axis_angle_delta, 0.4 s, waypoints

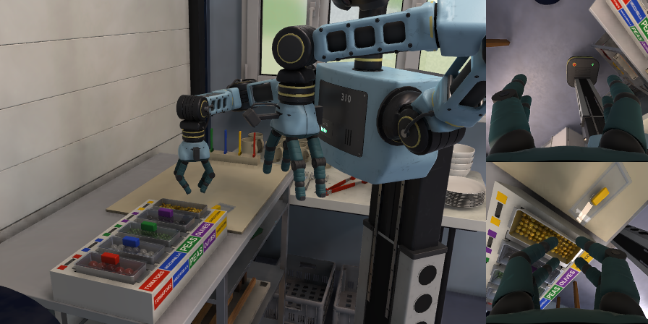R 389 -278 144, 0 0 -100, -99 10 0, 24, tips 18 -20 131, 19 20 131, -19 20 131, -19 -20 131. L 347 221 338, 0 0 -100, 0 -100 0, 112, tips 19 66 131, 19 -66 131, -19 -66 131, -19 66 131. Base. Camera 703 898 619, -34 -88 -32, -93 36 1

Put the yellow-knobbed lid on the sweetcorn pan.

right position: -4.3 -3.9 -1.6; rotation: 0.00 0.00 -1.00 29.0; gripper: 2.4; thumb: 0.0 0.1 -0.1; index: 0.0 0.0 0.0; middle: 0.0 0.0 0.0; ring: 0.0 0.0 0.0
left position: 0.0 0.0 0.0; rotation: 0.91 -0.42 -0.03 0.1
base: 0.0 0.0 0.0
